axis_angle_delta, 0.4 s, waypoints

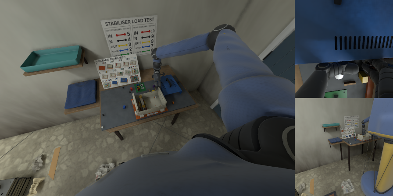R 808 -338 804, -14 1 -99, -99 8 14, 24, tips 0 22 140, 15 68 177, -15 67 178. Base. Head -17 53. Camera 128 -28 1582, 58 -18 -80, -30 -96 0

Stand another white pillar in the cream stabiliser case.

position: 0.0 -0.1 0.0; rotation: -0.06 -0.99 -0.13 0.7; gripper: 2.2; thumb: 0.0 0.0 0.2; index: 0.0 -0.3 0.0; middle: 0.0 -0.1 0.0
base: 0.0 0.0 0.0
